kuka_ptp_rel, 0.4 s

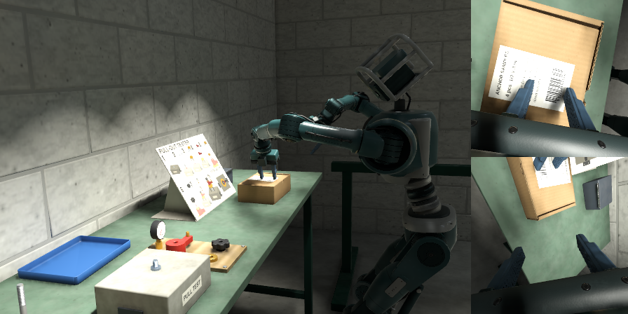R joints 118 49 -96 133 -103 84 -5, 425 -151 204, 61 1 -80, 80 1 61, 80. L joints 104 13 -110 69 -57 64 -42, 547 -13 90, 0 -36 -93, -100 -2 1, 47. Torso joints 352. Base. Camera -92 1714 509, 41 -90 -18, -91 -41 -4

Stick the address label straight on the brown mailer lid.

R: PTP_REL {A1 -0.03, A2 -0.01, A3 0.01, A4 -0.23, A5 -0.02, A6 -0.04, A7 -0.22}
L: PTP_REL {A1 0.45, A2 0.07, A3 0.24, A4 0.02, A5 0.18, A6 0.48, A7 0.11}
L: GRIP(46.8)
